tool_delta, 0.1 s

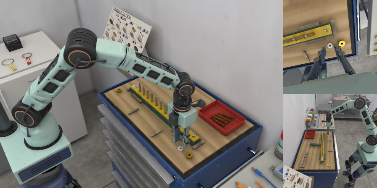R 107 841 739, 0 100 0, 59 0 -81, 34. Base. Camera 905, -4 63 78, 100 6 0

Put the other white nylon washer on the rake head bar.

R501500501500500500500 B500500500
